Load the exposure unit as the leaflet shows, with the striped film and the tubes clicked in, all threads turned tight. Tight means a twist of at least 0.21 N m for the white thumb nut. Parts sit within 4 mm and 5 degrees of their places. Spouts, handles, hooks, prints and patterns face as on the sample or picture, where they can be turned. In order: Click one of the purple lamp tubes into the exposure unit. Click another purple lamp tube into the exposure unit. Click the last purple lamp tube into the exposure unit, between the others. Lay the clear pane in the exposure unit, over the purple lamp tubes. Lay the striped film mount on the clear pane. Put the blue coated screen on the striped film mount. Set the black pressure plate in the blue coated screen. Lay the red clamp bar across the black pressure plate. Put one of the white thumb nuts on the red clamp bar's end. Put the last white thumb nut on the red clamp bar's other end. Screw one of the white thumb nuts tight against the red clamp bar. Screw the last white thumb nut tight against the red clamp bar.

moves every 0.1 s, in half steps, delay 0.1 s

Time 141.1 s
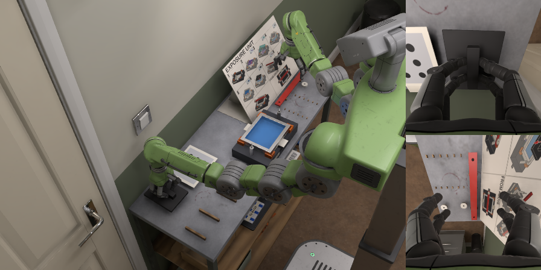C550 R569856633500600500417500556098t518439647i518553647m482553647r482447647e596809562 L437879500500600500437500422016t518515646i518483646m482483646r482515646e506817461

Rt500509500i500488500m500488500r500511500 L580446545500534500500
Rt500509500i500488500m500488500r500511500 L586450548500536500500
Rt500509500i500488500m500488500r500512500 L587452549500538500500
Rt500509500i500488500m500488500r500512500 L589456549499540497500
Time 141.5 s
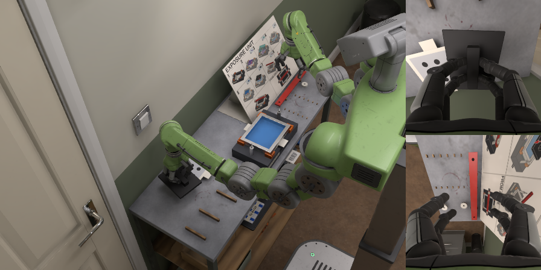C550 R569856633500600500417500556072t518451647i518539647m482540647r482459647e596809562 L454868510499600500420499440016t518515646i518483646m482483646r482515646e516821464

Rt500509500i500488500m500488500r500512500 L590458552499540497500
Rt500509500i500494500m500489500r500512500 L590462552499540497500
Rt500511500i500494500m500494500r500506500 L591464550500540500500
Rt500512500i500496500m500496500r500505500 L593466551500540500500
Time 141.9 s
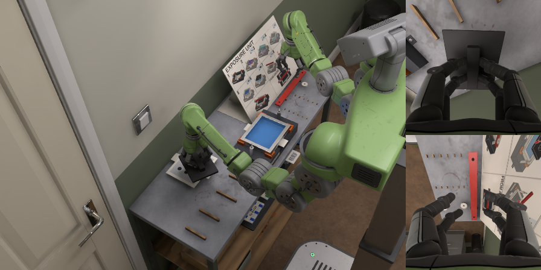C550 R569856633500600500417500556051t518460647i518527647m482528647r482472647e596809562 L470861520500600500408500461016t518515646i518483646m482483646r482515646e522820467

Rt500513500 L593468551501540498500
Rt500504499i500493498m500493498r500507498 L591470550499540497500
Rt500511496i500481493m500481493r500519493 L591472550499540497500
Rt500504499i500496499m500496499r500504499 L592476553501540498500
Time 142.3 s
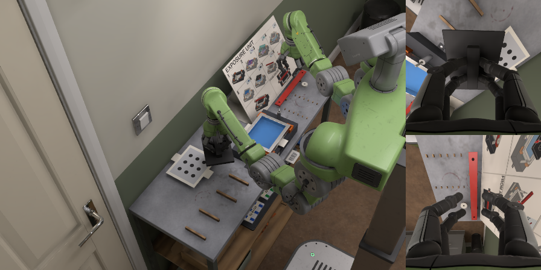C550 R569856633500600500417500556033t518474647i518523647m482523647r482477647e596809562 L489855531499600500401499490016t518515646i518483646m482483646r482515646e531818471

Rt500501501i500506502m500506502r500494502 L595480552501540498500
L595484552500540500500
L595488552500542500500
L595496552501542498500
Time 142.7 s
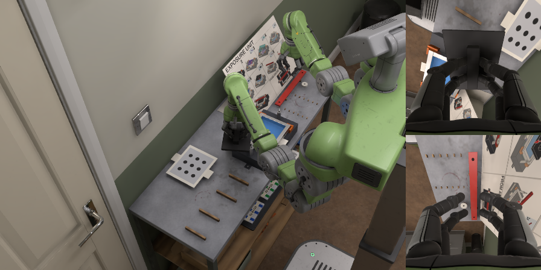C550 R569856633500600500417500556030t518476647i518522646m482522646r482478646e596809562 L512851545499600499403500523016t518515646i518483646m482483646r482515646e541813478

L591506550503540499500
L586518548503538499500
L571530538501530498500
L550538525501520498500
